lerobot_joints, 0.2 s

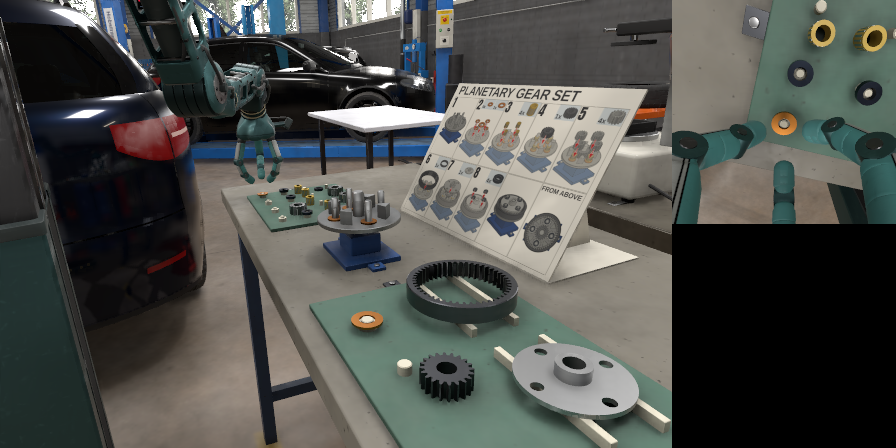R joints -52 22 77 11 -60 163, 371 394 56, 0 -1 -100, -40 -92 1, 35, tips 0 -26 152, 23 13 153, -22 13 153. Torso joints 843. Base. Camera -18 -715 318, 45 83 -32, 87 -49 -5
{"j1.pos": -51.5, "j2.pos": 21.6, "j3.pos": 76.6, "j4.pos": 11.0, "j5.pos": -59.9, "j6.pos": 162.9, "grip.pos": 24, "thumb_x.pos": 0.0, "thumb_y.pos": -25.7, "thumb_z.pos": 152.2, "index_x.pos": 22.8, "index_y.pos": 13.1, "index_z.pos": 152.9, "middle_x.pos": -22.1, "middle_y.pos": 12.8, "middle_z.pos": 152.6, "t1.pos": 843.0, "forward.pos": 0.0, "left.pos": 0.0, "turn_left.pos": 0.0}

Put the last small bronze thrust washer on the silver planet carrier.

{"j1.pos": -51.4, "j2.pos": 21.5, "j3.pos": 76.4, "j4.pos": 11.1, "j5.pos": -59.5, "j6.pos": 162.7, "grip.pos": 24, "thumb_x.pos": 0.0, "thumb_y.pos": -25.5, "thumb_z.pos": 152.4, "index_x.pos": 22.4, "index_y.pos": 13.1, "index_z.pos": 152.4, "middle_x.pos": -22.1, "middle_y.pos": 12.4, "middle_z.pos": 152.5, "t1.pos": 843.0, "forward.pos": -0.1, "left.pos": 0.0, "turn_left.pos": 0.0}
